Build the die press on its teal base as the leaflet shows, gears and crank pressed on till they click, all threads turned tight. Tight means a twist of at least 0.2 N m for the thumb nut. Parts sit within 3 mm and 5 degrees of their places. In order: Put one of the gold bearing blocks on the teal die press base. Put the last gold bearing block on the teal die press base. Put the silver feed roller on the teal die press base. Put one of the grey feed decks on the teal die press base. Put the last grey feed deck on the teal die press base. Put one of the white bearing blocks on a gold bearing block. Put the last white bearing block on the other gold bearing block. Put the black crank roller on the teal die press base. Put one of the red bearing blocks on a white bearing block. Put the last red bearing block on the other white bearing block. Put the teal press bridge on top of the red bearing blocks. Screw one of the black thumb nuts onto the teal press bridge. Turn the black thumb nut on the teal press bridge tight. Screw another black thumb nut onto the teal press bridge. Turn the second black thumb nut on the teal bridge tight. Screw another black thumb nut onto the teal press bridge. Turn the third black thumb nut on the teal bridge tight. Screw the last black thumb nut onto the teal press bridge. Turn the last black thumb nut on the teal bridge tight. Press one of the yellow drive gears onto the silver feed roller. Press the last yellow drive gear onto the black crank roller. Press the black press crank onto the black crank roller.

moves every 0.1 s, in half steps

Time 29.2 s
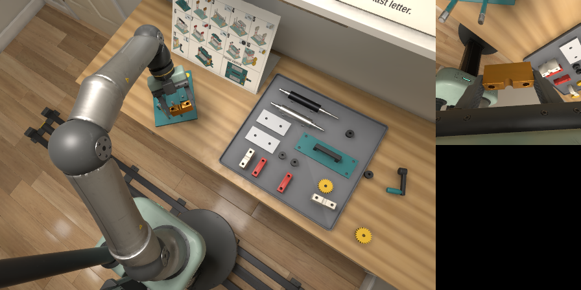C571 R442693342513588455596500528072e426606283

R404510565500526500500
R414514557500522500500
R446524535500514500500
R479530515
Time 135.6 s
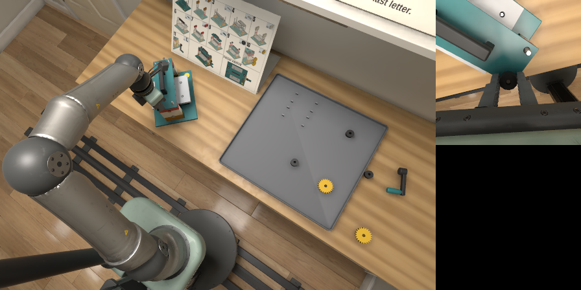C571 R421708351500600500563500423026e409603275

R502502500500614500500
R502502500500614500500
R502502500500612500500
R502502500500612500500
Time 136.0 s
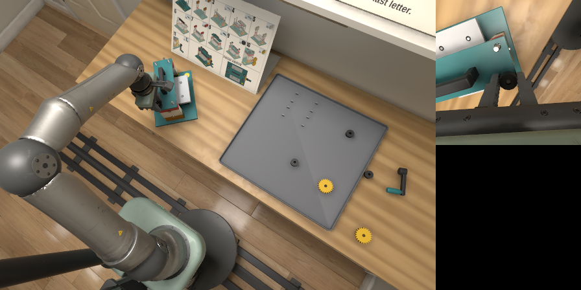C571 R420708351500600500481500402026e402605275

R502502500500614498500e458516504
R502502500500606498500
R502502500500564500500
R502502500500514500510
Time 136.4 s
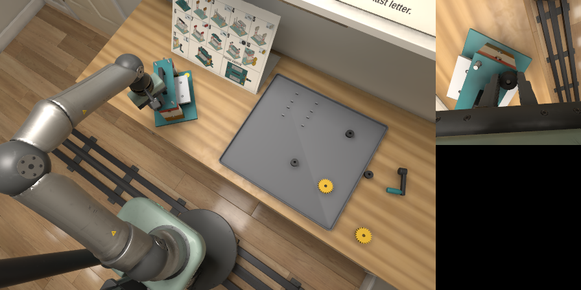C571 R420708351500600500422500438026e395607275

R502502500500454500509
R500500500500408500500
R500498500500390500500
R500500500500386500500
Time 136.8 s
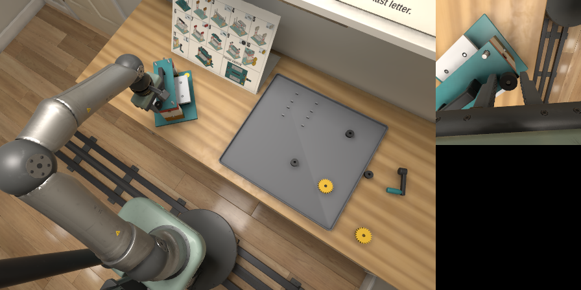C571 R421708351500600500467500406035e401605275

R500500500500386500500e529492500
R500500500500388500500
R500500500500388500500
R500500500498388500500
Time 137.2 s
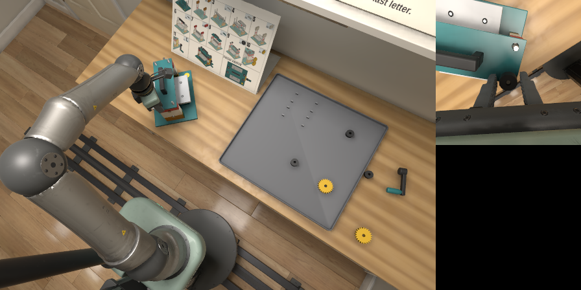C571 R421708351500600500551500414035e408603275

R500500500498388500500
R500500500500386500500
R500500500500386502500
R500500500500388500500e519496502
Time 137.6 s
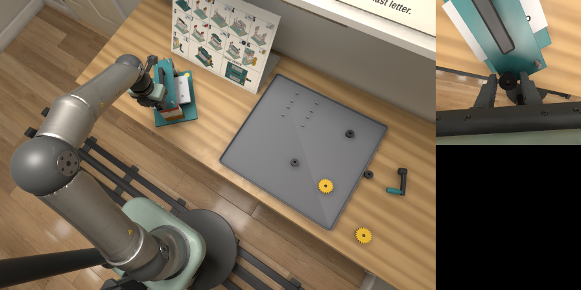C571 R421708351500600500599500485035e414602275

R500500502500388500500
R500500500500388500500
R502500500500388500500
R500498498500388500500
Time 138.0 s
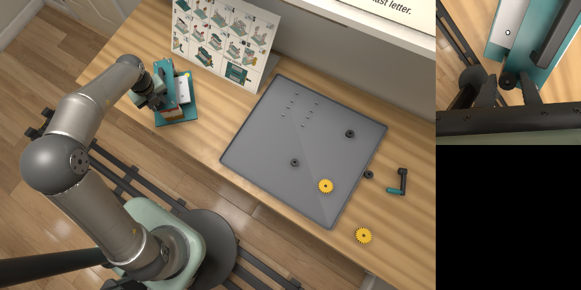C571 R421708351500600500576500565035e419601275

R498500500498386500500
R500500500498386500500e515502503
R500500500500388500500
R500500500500388500500
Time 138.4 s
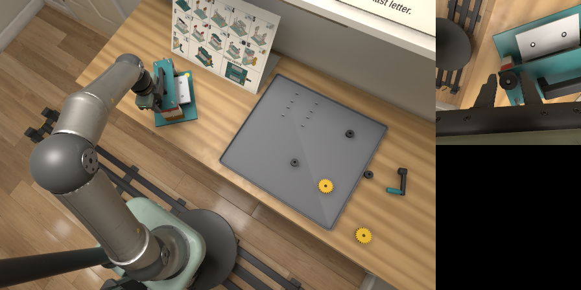C571 R421708351500600500498500600035e423601275

R500500500500388500500
R500500500500388502500
R500500500500388502500
R500502500500396500500
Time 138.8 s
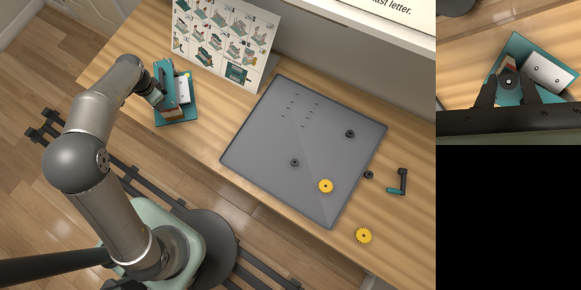C571 R421708351500600500422500563035e429601275

R500500500500436500500
R500500500500478500500
hold
hold
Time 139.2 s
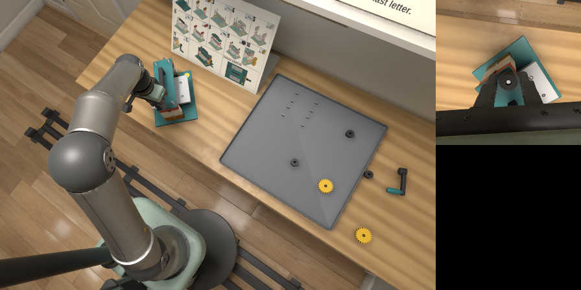C571 R421708351500600500407500538035e430601275

R500500500500500500484
hold
hold
hold
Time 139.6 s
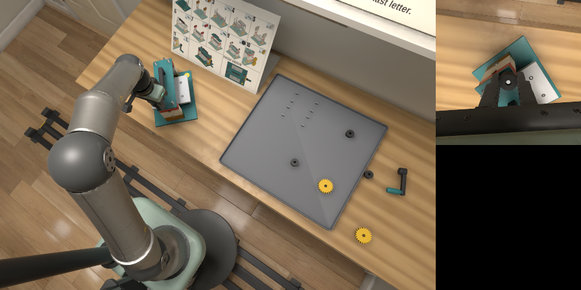C571 R421708351500600500407500538025e430601275

R500500500500510500500
R500500500500550500500e483498498
R500500500500592500490
R500500500500610500500
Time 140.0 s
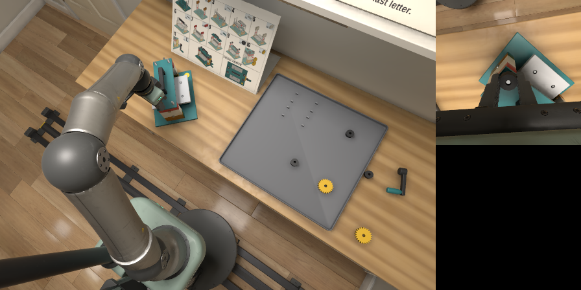C571 R421708351500600500428500569025e428601275

R500500500500612500500
R500500500500612500500
R500500500500612500500
R500500500500614500500
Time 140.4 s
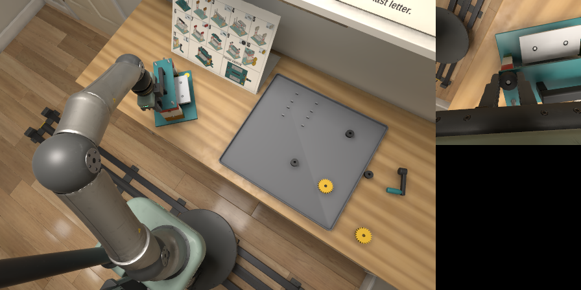C571 R421708351500600500506500600025e424601275

R500500500500614498500e473500498
R500500500500612498500
R500500500500612500500
R500500500500612500500
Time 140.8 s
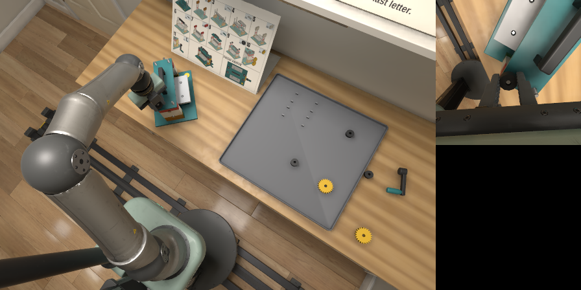C571 R421708351500600500580500560025e418601275

R500500500500614500500
R500500500500614500500e471504498
R502500500500612500500
R502500500500612500500
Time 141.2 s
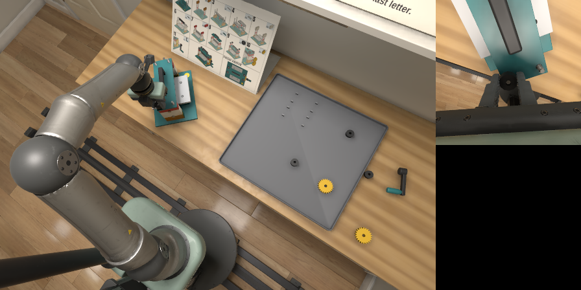C571 R421708351500600500597500477025e413602275

R502500500500614498500
R502500500500614498500
R502500500500612498500
R502500500500612498500e465510500
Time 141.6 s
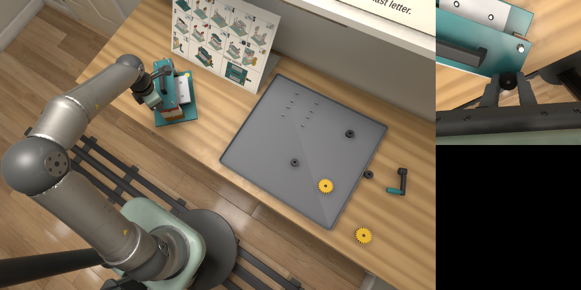C571 R420708351500600500545500411025e408603275

R502500500500612498500
R502500500500612498500
R502500500500614500500
R502500500500614498500e458514504
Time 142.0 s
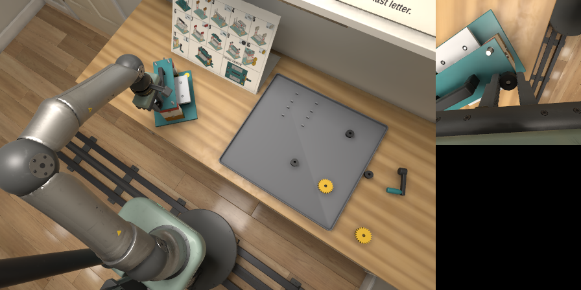C571 R420708351500600500460500408025e400606275

R502500500500604498500
R502500500500564500500
R500500500500514500511
R502500500500456500500
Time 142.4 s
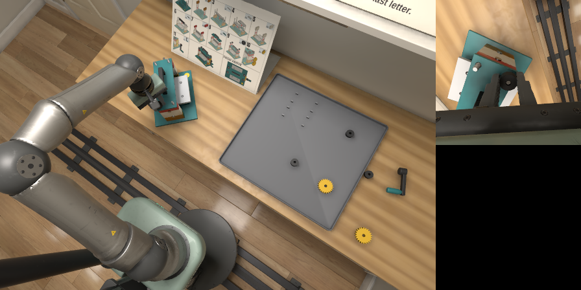C571 R421708351500600500422500437033e395608276

R502500500500408500500
R500500500500388500500
R498500500500386500500
R498500500500388500500e529492500
